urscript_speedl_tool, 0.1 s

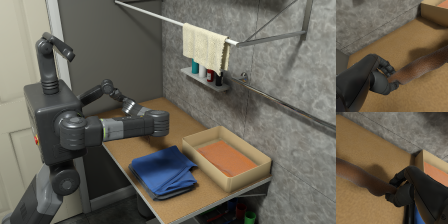R -124 899 1498, -11 97 19, 87 0 50, 13, tips 15 31 125, 21 59 126, 4 60 126, -13 53 122, -28 54 109. L -226 899 1673, 12 97 -19, -86 0 -50, 15, tips 14 -30 125, 21 -60 125, 4 -59 126, -13 -53 122, -27 -54 109. Base. Camera 1806, 0 46 89, 100 1 0

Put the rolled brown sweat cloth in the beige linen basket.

speedl(in_tool([0.000, 0.000, 0.000, 0.00, 0.00, 0.00]), a=5) # right
rq_move(255) # right
set_thumb([0.000, 0.000, 0.000]) # right
set_index([0.000, 0.000, 0.000]) # right
set_middle([0.000, 0.000, 0.000]) # right
set_ring([0.000, 0.000, 0.000]) # right
set_little([0.000, 0.000, 0.000]) # right
speedl(in_tool([0.000, 0.000, 0.000, 0.00, 0.00, 0.00]), a=5) # left
rq_move(254) # left
set_thumb([0.000, 0.000, 0.000]) # left
set_index([0.000, 0.000, 0.000]) # left
set_middle([0.000, 0.000, 0.000]) # left
set_ring([0.000, 0.000, 0.000]) # left
set_little([0.000, 0.000, 0.000]) # left
set_base([0.000, 0.000, 0.00])
